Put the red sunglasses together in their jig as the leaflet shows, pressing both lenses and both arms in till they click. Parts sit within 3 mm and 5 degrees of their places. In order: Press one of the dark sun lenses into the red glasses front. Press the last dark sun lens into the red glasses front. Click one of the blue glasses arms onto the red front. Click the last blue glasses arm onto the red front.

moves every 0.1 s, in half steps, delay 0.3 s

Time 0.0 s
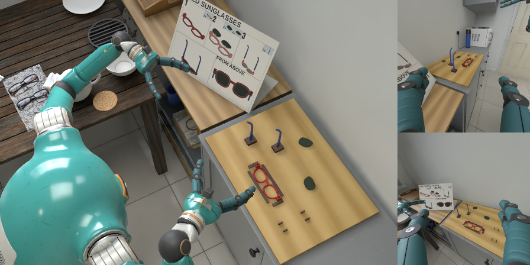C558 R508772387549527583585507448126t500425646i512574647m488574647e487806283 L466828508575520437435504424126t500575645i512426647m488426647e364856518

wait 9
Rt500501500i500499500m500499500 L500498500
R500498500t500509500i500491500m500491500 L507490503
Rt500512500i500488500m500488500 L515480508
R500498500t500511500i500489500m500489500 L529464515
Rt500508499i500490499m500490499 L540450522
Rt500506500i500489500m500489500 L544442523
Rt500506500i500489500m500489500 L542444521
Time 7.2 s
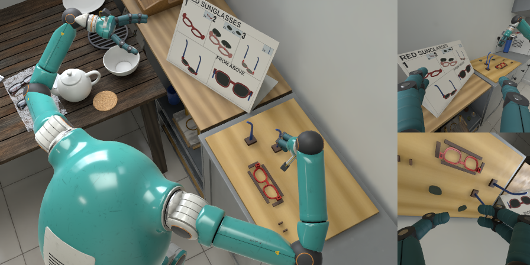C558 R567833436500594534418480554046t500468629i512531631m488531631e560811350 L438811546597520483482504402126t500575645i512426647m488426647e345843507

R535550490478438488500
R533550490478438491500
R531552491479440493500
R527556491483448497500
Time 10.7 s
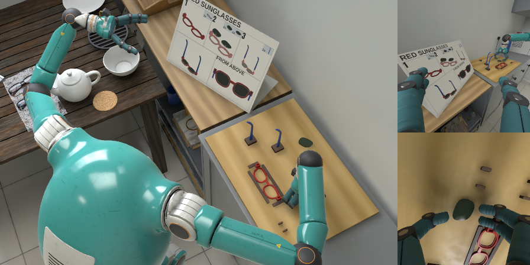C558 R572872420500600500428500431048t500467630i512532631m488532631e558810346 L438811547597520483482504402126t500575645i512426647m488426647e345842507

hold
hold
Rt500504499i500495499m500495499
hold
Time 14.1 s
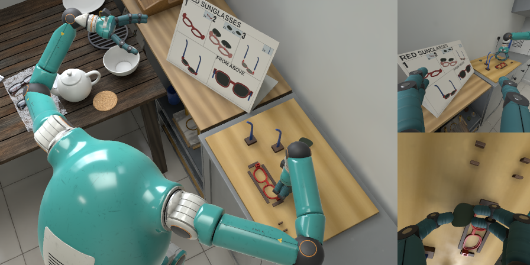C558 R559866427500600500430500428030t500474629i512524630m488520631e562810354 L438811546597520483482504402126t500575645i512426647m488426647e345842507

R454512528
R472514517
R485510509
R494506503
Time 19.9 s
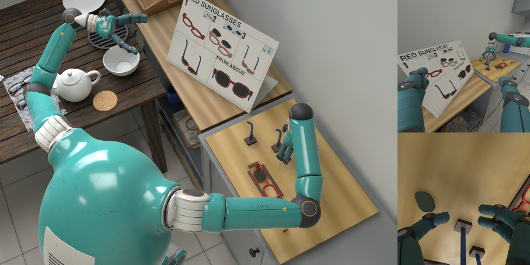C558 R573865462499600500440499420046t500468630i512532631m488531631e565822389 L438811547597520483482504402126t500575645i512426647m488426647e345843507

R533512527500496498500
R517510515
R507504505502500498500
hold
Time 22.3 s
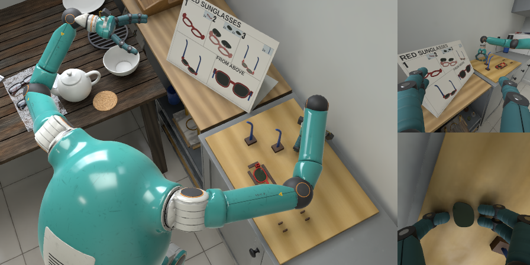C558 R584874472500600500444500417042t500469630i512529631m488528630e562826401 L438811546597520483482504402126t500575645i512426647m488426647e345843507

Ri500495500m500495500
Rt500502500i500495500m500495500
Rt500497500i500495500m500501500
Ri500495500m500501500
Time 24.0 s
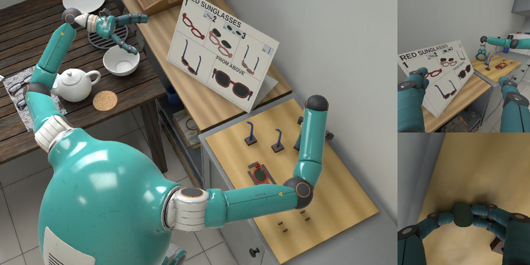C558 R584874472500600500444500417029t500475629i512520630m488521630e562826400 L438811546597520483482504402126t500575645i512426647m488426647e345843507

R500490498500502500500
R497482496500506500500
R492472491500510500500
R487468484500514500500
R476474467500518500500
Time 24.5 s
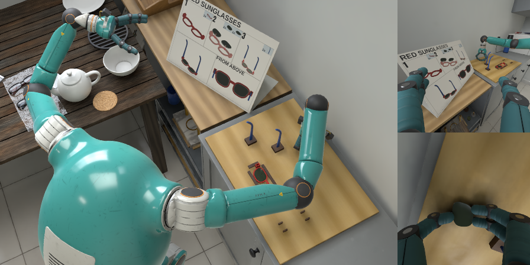C558 R584872471500600500442500419028t500475630i512520630m488521630e562825400 L438811547597520483482504402126t500575645i512426647m488426647e345843507

R463482449500522500500
R450490433500522500500
R443494424500522502500
R440498419498522502500
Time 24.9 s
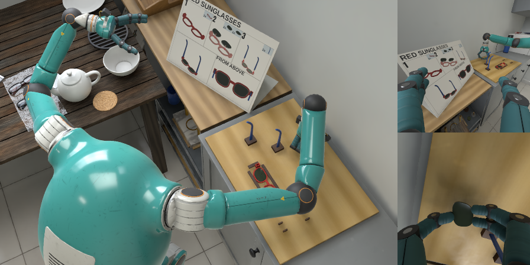C558 R579866464501600500432501427028t500475630i512520630m488521630e564823392 L438811547597520483482504402126t500575645i512426647m488426647e345843507

R437500417498520502500
R437500415500520502500
R439500417500520502500
R445502426500518502500e485434423
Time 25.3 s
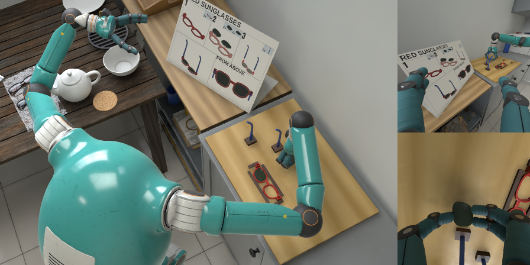C558 R566866447501600500421501439028t500475630i512520630m488521630e565820373 L438811547597520483482504402126t500575645i512426647m488426647e345843507

R451506435498516502500e484426440
R461510448498510502500
R471512462
R480512477
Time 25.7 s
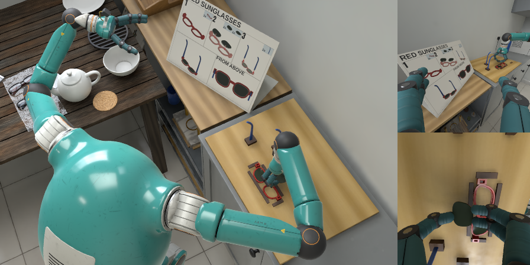C558 R554867430501600500413501451028t500475630i512520630m488521630e562806356 L438811546597520483482504402126t500575645i512426647m488426647e345843507

R490506488
hold
hold
R500500500
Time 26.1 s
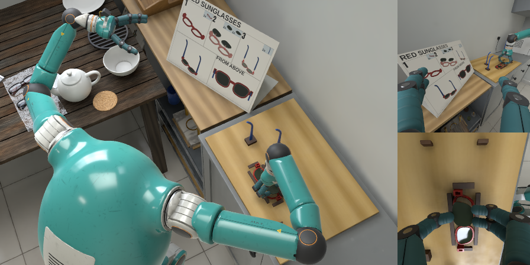C558 R549869424500600500412500452028t500475630i512520630m488521630e560796352 L438811547597520483482504402126t500575645i512426647m488426647e345843507

hold
hold
R500506500
R500512500
R502516500
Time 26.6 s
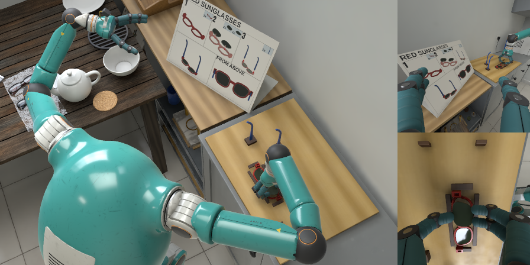C558 R549869424500600500412500452028t500475630i512520630m488521630e559796351 L438811547597520483482504402126t500575645i512426647m488426647e345843507

R502518500500498500500
R500514500
R500508500
hold
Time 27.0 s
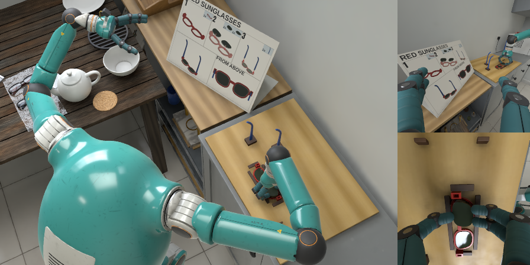C558 R549872424500600500413500451028t500475630i512520630m488521630e560799351 L438811547597520483482504402126t500575645i512426647m488426647e345843507

R500502498
hold
R500500500
Rt500502499i500499500
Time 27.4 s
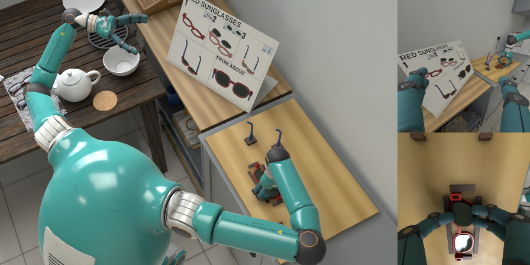C558 R549873424500600500413500451028t500475630i512520630m488521630e560800351 L438811547597520483482504402126t500575645i512426647m488426647e345843507

Rt500501500m500499500
R500498500t500499500i500501500m500501500
R500494500t500498500i500502500m500502500
R500492500t500496500i500504500m500504500
R500494500t500498500i500505500
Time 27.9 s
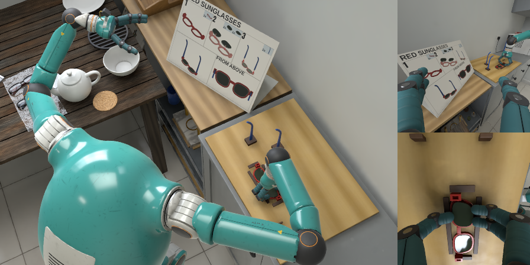C558 R549873424500600500413500451028t500475630i512520631m488521630e560800351 L438811547597520483482504402126t500575645i512426647m488426647e345843507

hold
hold
Rm500501500
Rt500507499i500496500m500496500
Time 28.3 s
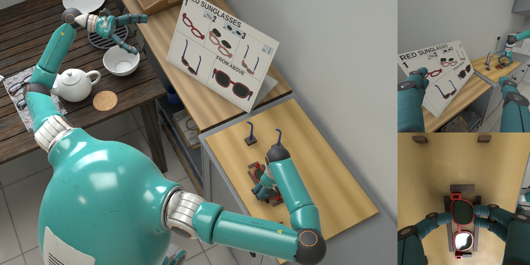C558 R549872424500600500413500451035t500472630i512524631m488524630e560799351 L438811547597520483482504402126t500575645i512426647m488426647e345843507

R500498502t500514499i500488500m500488500
R502498502t500512500i500488500
Rt500503498i500497498m500497498
Rt500496500i500498500m500498500
Rt500499500i500498500m500498500
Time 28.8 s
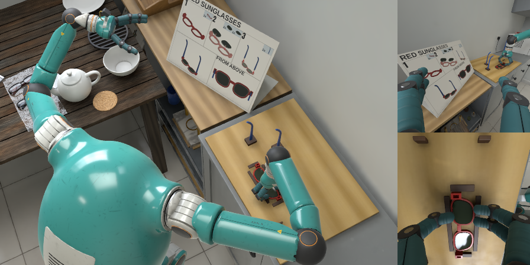C558 R549872424500600500413500451020t500481629i512519631m488519631e560799351 L438811547597520483482504402126t500575645i512426647m488426647e345843507

R500502500t500502501i500497501m500497501
R500504500t500505500
R500508500t500507497i500494498m500495498
R500510500t500502500i500499500m500499500
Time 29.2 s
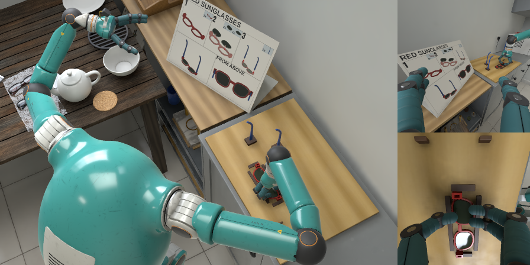C558 R550872424500600500413500451016t500482629i512515630m488515630e560799351 L438811547597520483482504402126t500575645i512426647m488426647e345843507

R500512500t500503499i500497499m500497499
R500512500t500498502i500502501m500502501
R500514500
R500516500i500503502m500503502
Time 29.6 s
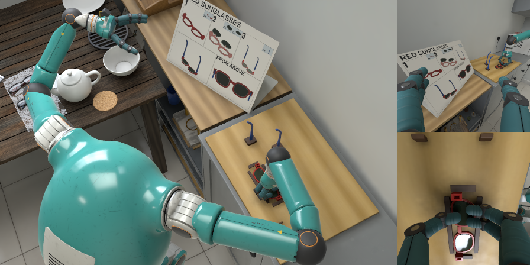C558 R550873424500600500413500451007t500487628i512511630m488511630e560801351 L438811547597520483482504402126t500575645i512426647m488426647e345843507

R500518500
Rt500497503i500503503m500503503
Ri500504504
Rt500496504m500504504
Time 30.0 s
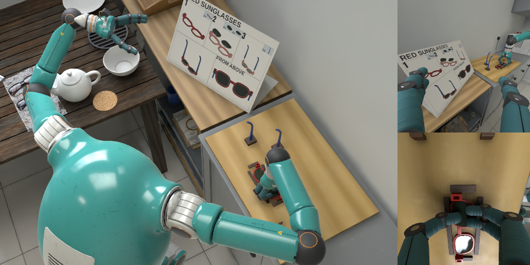C558 R550874424500600500413500451007t500488628i512511629m488511629e560802352 L438811546597520483482504402126t500575645i512426647m488426647e345843507

hold
R500514500t500490504i500510504m500509504
R500502500t500479505i500521504m500520504
R500486500t500471504i500526503m500529503
R500462498t500472503i500527501m500527501
R500442500t500486500i500510499m500510499e488442498
R498446500t500503499i500498499m500497499e491470495
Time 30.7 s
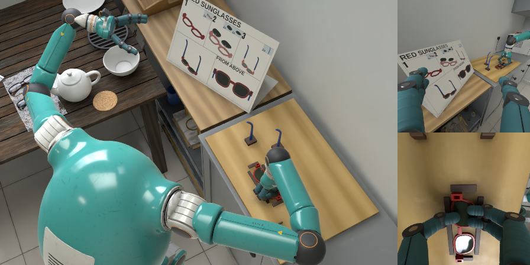C558 R550873424500600500413500451028t500477630i512522631m488522631e560800352 L438811547597520483482504402126t500575645i512426647m488426647e345843507

R498464500500500500500t500509499i500492499m500492499e497500494
R502480500t500509498m500493499
Rt500505499
hold
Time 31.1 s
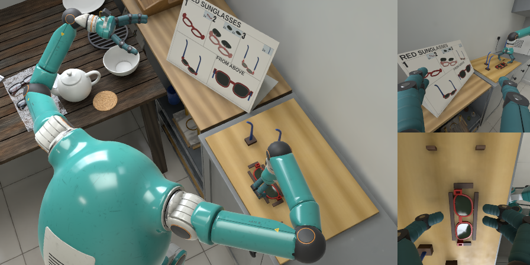C558 R549863424500600500413500451058t500461631i512536631m488536631e558794351 L438811547597520483482504402126t500575645i512426647m488426647e345843507

hold
hold
Rt500500499 B496503500
B490509500
B483515500
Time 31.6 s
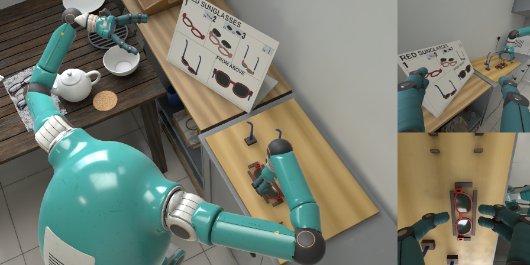C558 R549861424500600500413500451047t500467630i512531631m488531630e559794350 L438811547597520483482504402126t500575645i512426647m488426647e345843507

B476521500
B470526500
B466530500
B463532500
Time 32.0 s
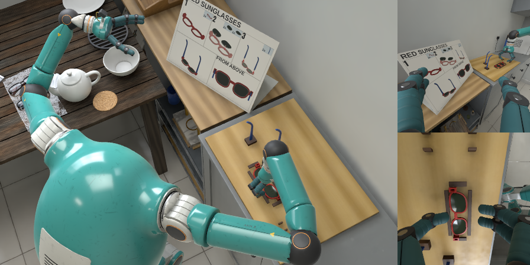C558 R543861422500600500413500451047t500467629i512531631m488531630e550794348 L432811545596520483482504402126t500575645i512426647m488426647e337843505

B461534500
B461535500
B462534500
B464532500
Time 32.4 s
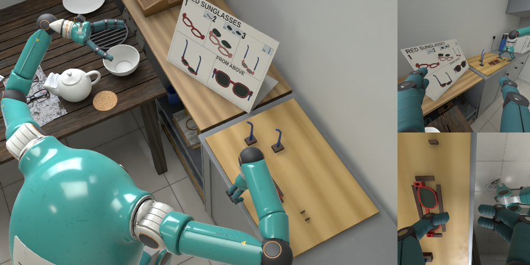C558 R523861416500600500413500451047t500467629i512531631m488531630e529794342 L412811539597520483482504402126t500575645i512426647m488426647e316843499

B467529500
B472524500
B477519500
B483514500
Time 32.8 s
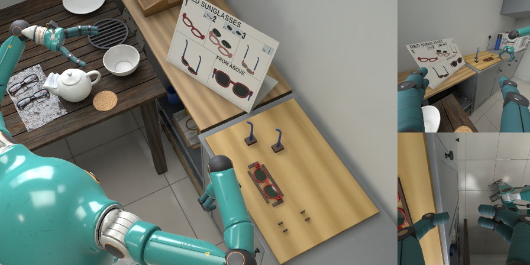C558 R502861410500600500413500451047t500467629i512531631m488531630e509794335 L390811532597520483482504402126t500575645i512426647m488426647e296843492

B491508500
hold
hold
hold
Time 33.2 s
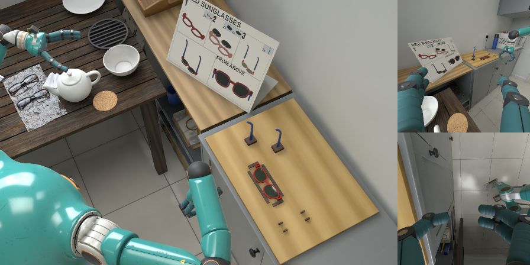C558 R490861406500600500413500451047t500467629i512531631m488531630e499794332 L378811528597520483482505402126t500575645i512426647m488426647e286843489

hold
hold
hold
hold
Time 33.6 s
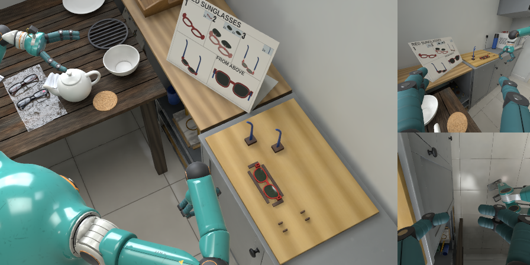C558 R491861406500600500413500451047t500467629i512531631m488531630e499794333 L379811529596520483482504402126t500575645i512426647m488426647e286843490

R507502505504508497500
R512502510507518495500
R521504519511532492500
R531506527518544489500
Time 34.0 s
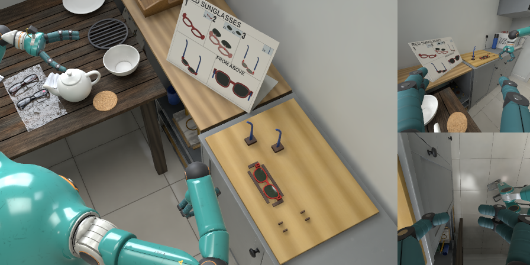C558 R490861406500600500412501452047t500467629i512531631m488531630e499795332 L379811529597520483482504402126t500575645i512426647m488426647e286843489

R536506534522554486500
R537506536526558487500
R535502539529560491500
R533502539531560493500
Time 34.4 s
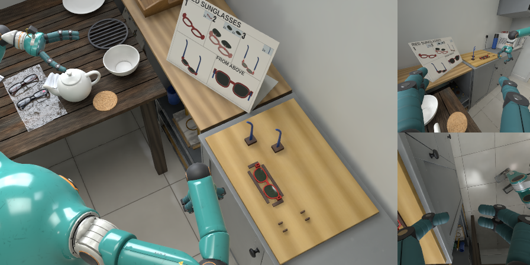C558 R496862411508599510403510478047t500467629i512531631m488531630e499796332 L379811529597520483482504402126t500575645i512426647m488426647e286843489

R533498541534560494500
R529496542536560498500
R527494542538560500500
R525490542539560502500
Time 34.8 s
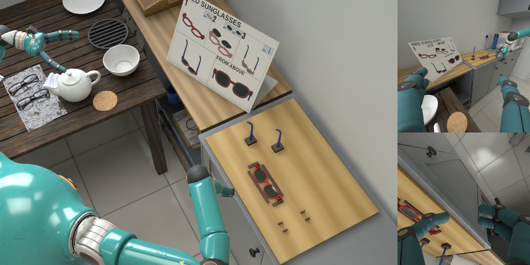C558 R504863420523594524405516526047t500467629i512531631m488531630e500798333 L379811529597520483482504402126t500575645i512426647m488426647e286843489

R523488543541560505500
R523486541544558507500
R521484539544558509500
R517482540546556510500
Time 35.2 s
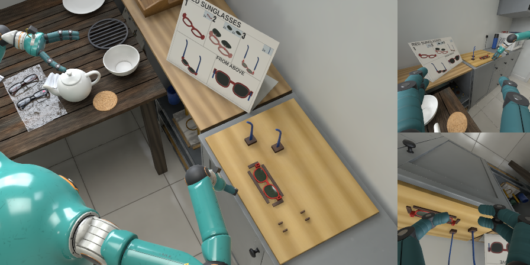C558 R510861430536586537427501568047t500467629i512531631m488531630e502810335 L379811529597520483482504402126t500575645i512426647m488426647e286843489

R515480538549556512500
R512480536551556514500
R510476537553554515500
R508474535554552517500
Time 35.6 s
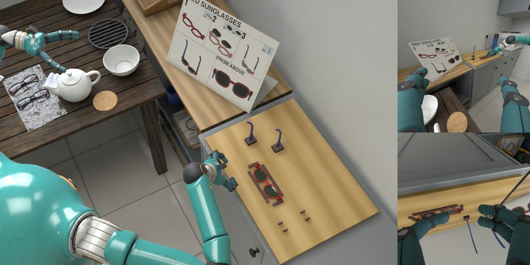C558 R515857439547575546463469588047t500467629i512531631m488531630e502824340 L379811529597520483482504402126t500575645i512426647m488426647e286843489

R506472534554550519500
R503472532556548519500
R501470528558548521500
R498468527561548522500
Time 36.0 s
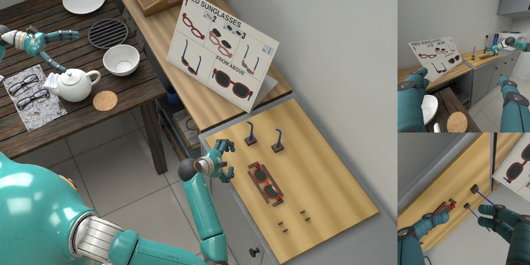C558 R517851447558562552504434575047t500467629i512531631m488531630e500840349 L379811529597520483482504402126t500575645i512426647m488426647e286843489

R496468525561546522500
R494468523563544522500
R491466522563542524500
R489466518563540524500
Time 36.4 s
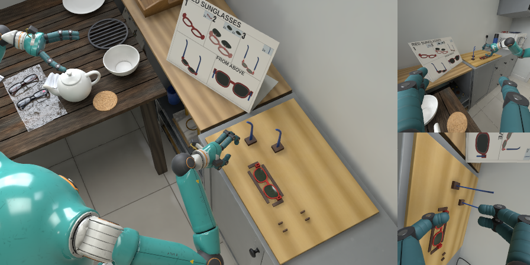C558 R517844453568550554538413532047t500467629i512531631m488531630e493855361 L379811529597520483482504402126t500575645i512426647m488426647e286843489

R487466516565540524500e454542563
R484466513567538525500e450536563
R482466511567538525500e446532566
R481466509567536525500e444526566
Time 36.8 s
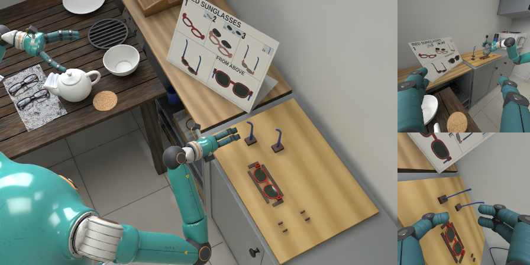C558 R515836458576538552556421476047t500467629i512531631m488531630e483866375 L379811529597520483482504402126t500575645i512426647m488426647e286843489

R479468508569534525500e440524563
R478474504565532524500e441520557
R489492506554526519500e447518535
R502520510543520515500e455522510
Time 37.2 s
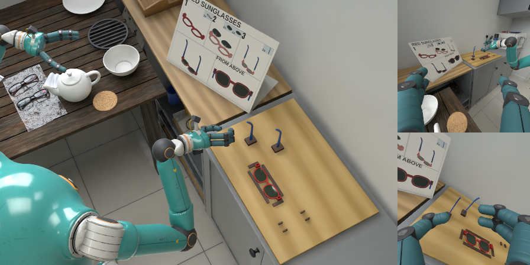C558 R512828460583529547555459427047t500467629i512531631m488531630e470872389 L379811529597520483482504402126t500575645i512426647m488426647e286843489

R520554513526512508500e466528477
R534580519511504502500e478530455
R540592520e485526450
R540594520e488520455
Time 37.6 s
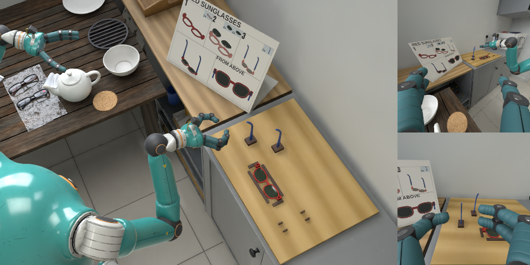C558 R510829462587525542544498410047t500467629i512531631m488531630e460877392 L379811529597520483482504402126t500575645i512426647m488426647e286843489

R538586518e492514465
R531572515e496508474
R524558512e497506482
R520544509e498504490
